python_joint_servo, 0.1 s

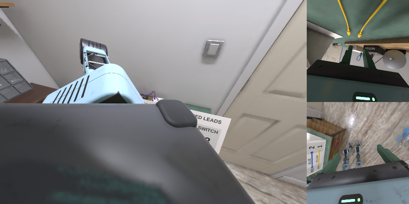R joints -15 147 45 116 -49 70 -124, 390 -186 361, 0 0 -100, 0 -100 0, 110. L joints 37 105 -135 107 -96 -78 -4, 44 588 71, 82 5 -56, -7 100 0, 32. Torso joints 480. Base. Head 72 42. Camera 87 80 609, 23 71 -67, 95 -31 0
right.servo_j([-0.269, 2.560, 0.787, 2.026, -0.848, 1.215, -2.171])
right.gripper.move(0.110)
left.servo_j([0.652, 1.830, -2.352, 1.862, -1.675, -1.354, -0.077])
left.gripper.move(0.032)
torso.move(0.480)
base.move(0.000, 0.000, 0.000)
head.move(1.256, 0.731)

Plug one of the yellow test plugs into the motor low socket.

right.servo_j([-0.272, 2.561, 0.786, 2.027, -0.848, 1.213, -2.171])
left.servo_j([0.606, 1.782, -2.327, 1.845, -1.635, -1.377, -0.093])
